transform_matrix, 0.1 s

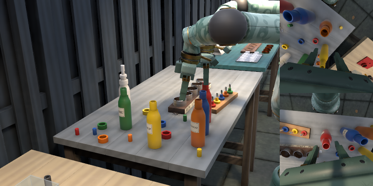R 411 46 194, 0 1 -100, -34 94 1, 54. L 411 296 212, 18 6 -98, -35 94 0, 54. Base. Camera -9 1301 593, 48 -81 -32, -87 -50 -5
right matrix: -0.941 -0.339 0.000 0.411 -0.339 0.941 0.006 0.046 -0.002 0.006 -1.000 0.194; gripper: 0.054
left matrix: -0.919 -0.349 0.184 0.411 -0.343 0.937 0.064 0.296 -0.195 -0.005 -0.981 0.212; gripper: 0.054
base: 0.000 0.000 0.000

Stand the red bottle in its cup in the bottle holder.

right matrix: -0.941 -0.339 0.001 0.412 -0.339 0.941 0.006 0.045 -0.003 0.005 -1.000 0.174
left matrix: -0.919 -0.349 0.184 0.411 -0.343 0.937 0.064 0.295 -0.195 -0.005 -0.981 0.212
